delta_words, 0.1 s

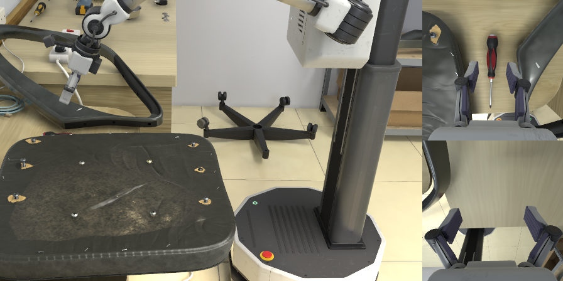R -274 528 1797, 0 100 0, -6 0 100, 96. L -350 615 1327, -41 91 0, -1 0 100, 46. Camera 767, 3 49 87, 100 -5 0

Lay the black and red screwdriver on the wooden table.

done
